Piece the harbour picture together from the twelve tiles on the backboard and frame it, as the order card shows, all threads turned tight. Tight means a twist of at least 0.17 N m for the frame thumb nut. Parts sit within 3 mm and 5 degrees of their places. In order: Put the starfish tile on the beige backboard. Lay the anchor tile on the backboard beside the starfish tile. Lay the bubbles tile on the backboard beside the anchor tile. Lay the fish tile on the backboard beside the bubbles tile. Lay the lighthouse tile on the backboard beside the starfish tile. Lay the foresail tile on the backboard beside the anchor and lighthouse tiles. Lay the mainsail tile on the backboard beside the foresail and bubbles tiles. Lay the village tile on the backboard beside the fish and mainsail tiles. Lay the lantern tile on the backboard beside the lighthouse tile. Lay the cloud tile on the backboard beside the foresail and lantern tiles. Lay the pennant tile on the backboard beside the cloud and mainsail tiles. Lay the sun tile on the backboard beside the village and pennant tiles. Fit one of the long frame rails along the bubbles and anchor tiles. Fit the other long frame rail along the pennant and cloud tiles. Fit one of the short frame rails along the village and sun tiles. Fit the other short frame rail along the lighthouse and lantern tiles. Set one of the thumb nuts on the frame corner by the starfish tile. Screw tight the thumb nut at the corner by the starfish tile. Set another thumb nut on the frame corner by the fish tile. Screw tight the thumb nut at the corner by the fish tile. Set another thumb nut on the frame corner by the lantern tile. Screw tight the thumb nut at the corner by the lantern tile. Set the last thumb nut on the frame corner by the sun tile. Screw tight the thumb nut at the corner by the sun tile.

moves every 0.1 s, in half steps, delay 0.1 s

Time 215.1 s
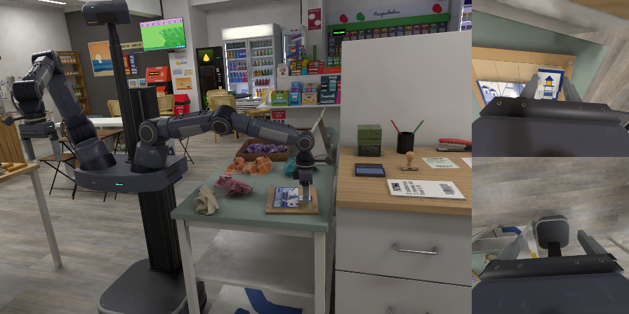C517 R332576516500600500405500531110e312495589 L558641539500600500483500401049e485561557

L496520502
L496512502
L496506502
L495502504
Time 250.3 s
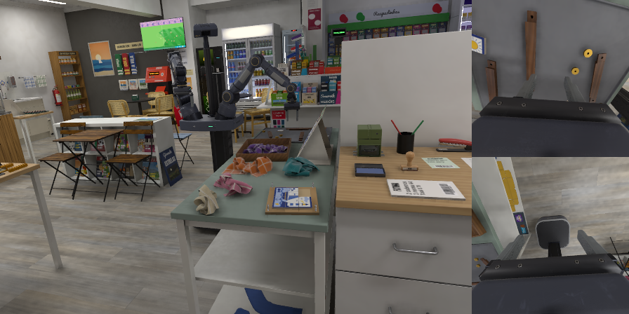C517 R406576804500600500405500531110e386495877 L592619836500600500401500516057e536510856

L464518606498420499500
L462526614500414500500
L462536617499412502500
L464544614499416502500
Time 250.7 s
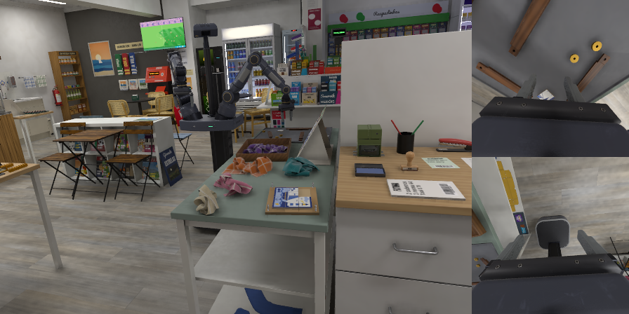C517 R406576805500600500405500531110e387495877 L584625862500600499413500451057e533507861

L464550611502418501500
L468548597502428501500
L473544583500438500500
L483528551500462500500
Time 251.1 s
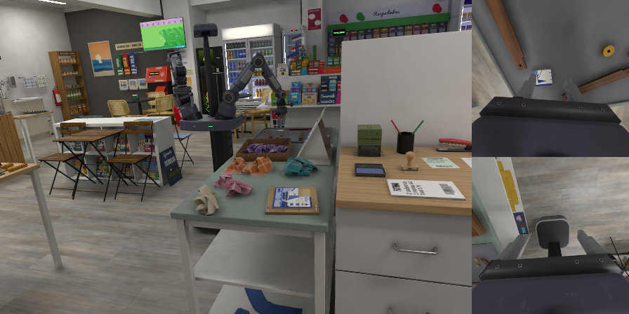C517 R406576805500600500405500531110e387495877 L577636882500600500450500413057e539511864

L489514527500482500500
L495504511500494500500
hold
hold
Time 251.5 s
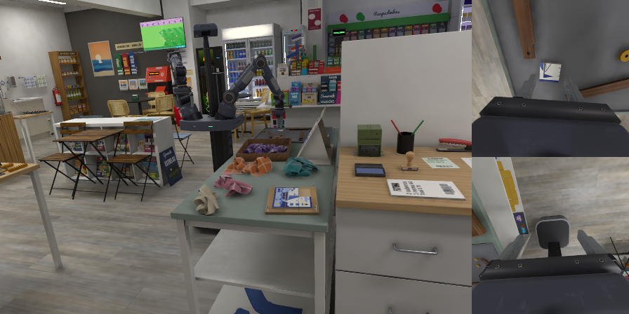C517 R406576805500600500405500531110e386495877 L576638886500600500458500409057e541512865

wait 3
L499502502
L499506502
L498512503
L498520503500502500500
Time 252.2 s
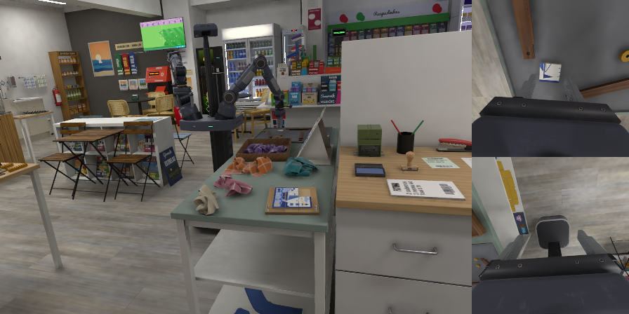C517 R406576805500600500405500531110e386495877 L576639886500600500458500409057e542513866

L498528503
L499532502
L499528502
L499524502
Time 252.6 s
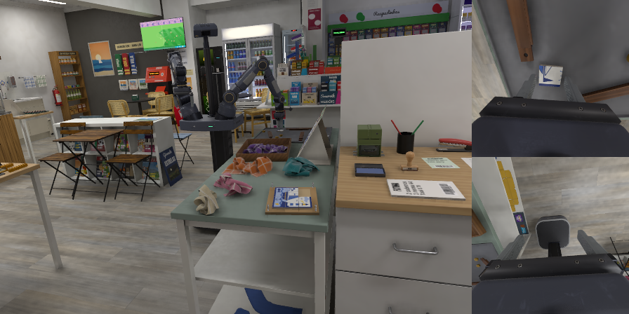C517 R406576805500600500405500531110e386495877 L576645886500600500457500410057e546517866

L499514502
L499506502
hold
L499500502
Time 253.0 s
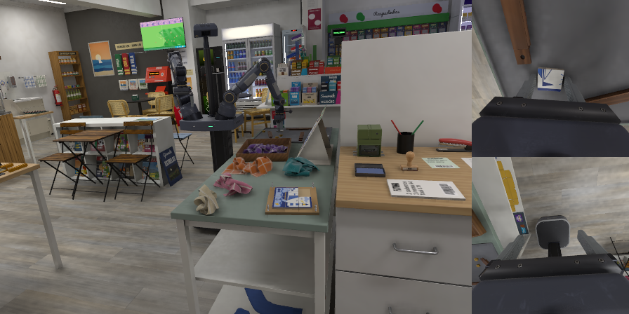C517 R406576805500600500405500531110e386495877 L576648886500600500457500410057e548519867

hold
hold
L499498502500500500486
hold
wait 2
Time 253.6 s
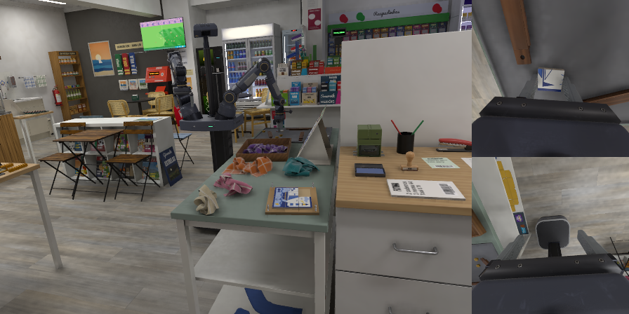C517 R406576805500600500405500531110e387495877 L576648886500600500457500410049e548519867

hold
L499494502
L499486502
L499470502
L499458502
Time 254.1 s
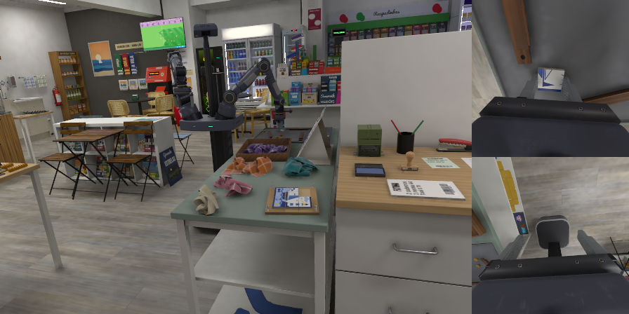C517 R406576805500600500405500531110e387495877 L576647886500600500457500410049e547518866

L502452497500506500500
L507454490500514500500
L517458475500532500500
L527458460500550500500
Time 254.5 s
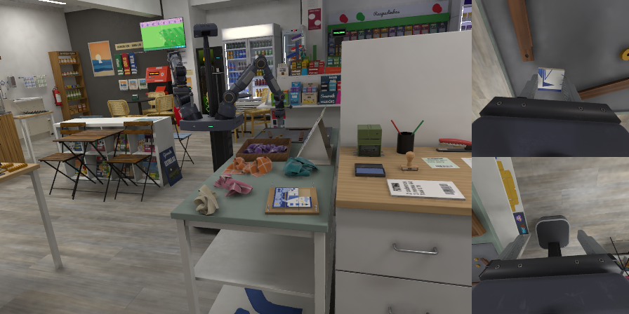C517 R406576805500600500405500531110e387495877 L577637884500600500451500413049e540511865

L539458446500568500500
L545454436500580500500
L545458434500582500500
L548458433498586499500
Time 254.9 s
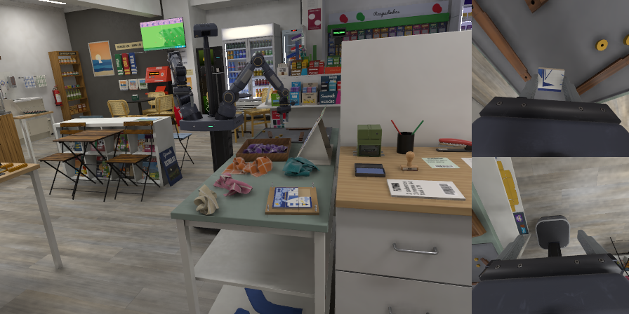C517 R406576805500600500405500531110e387495877 L584629874500600500419500442049e537509863

L546464432498586499500
L545468436500582500500
L540474445500570500500
L532480456498556499500
